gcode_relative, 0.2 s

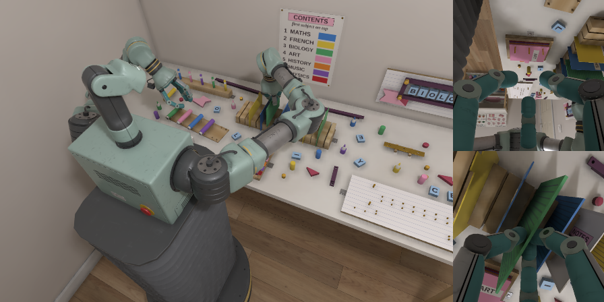R 634 -152 147, 24 0 -97, 0 -100 0, 1, tips 0 -11 146, 6 4 146, -6 4 146. L 381 108 272, 6 -57 -82, 82 50 -29, 29, tips 0 23 147, 19 -11 147, -20 -11 147. Base. Camera -271 -497 996, 52 37 -77, 46 -88 -10

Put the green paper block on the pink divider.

T1 G91 G1 X-13.3 Y-0.8 Z42.1 A0.5 B-0.1 C-0.1 S0.0
T2 G91 G1 X0.0 Y0.0 Z0.0 A0.0 B0.0 C0.0 S29.8
